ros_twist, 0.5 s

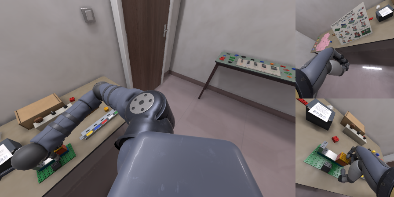R 516 -174 71, 1 0 -100, 79 -62 1, 24, tips 17 19 106, 16 74 107, 6 43 74, -10 40 66, -21 40 59. L 397 359 321, 0 0 -100, -100 0 0, 0, tips 15 -41 124, 23 -50 125, 6 -49 125, -10 -41 60, -22 -40 55. Base. Head -83 46. Camera 59 -80 602, 8 -69 -72, -99 -12 0

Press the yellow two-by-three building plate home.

right_twist: {linear: {x: 0.002, y: -0.002, z: -0.025}, angular: {x: 0.00, y: 0.00, z: 0.00}}
right_gripper: {position: 0.024}
right_thumb: {thumb_x: 0.000, thumb_y: 0.000, thumb_z: 0.000}
right_index: {index_x: -0.003, index_y: 0.002, index_z: 0.002}
right_middle: {middle_x: 0.000, middle_y: 0.000, middle_z: 0.000}
right_ring: {ring_x: 0.000, ring_y: 0.000, ring_z: 0.000}
right_little: {little_x: 0.000, little_y: 0.000, little_z: 0.000}
left_twist: {linear: {x: 0.000, y: 0.000, z: 0.000}, angular: {x: 0.00, y: 0.00, z: 0.00}}
left_gripper: {position: 0.000}
left_thumb: {thumb_x: 0.000, thumb_y: 0.000, thumb_z: 0.000}
left_index: {index_x: 0.000, index_y: 0.000, index_z: 0.000}
left_middle: {middle_x: 0.000, middle_y: 0.000, middle_z: 0.000}
left_ring: {ring_x: 0.000, ring_y: 0.000, ring_z: 0.000}
left_little: {little_x: 0.000, little_y: 0.000, little_z: 0.000}
cmd_vel: {linear: {x: 0.000, y: 0.000}, angular: {z: 0.000}}
head: {pan: 0.00, tilt: 0.00}
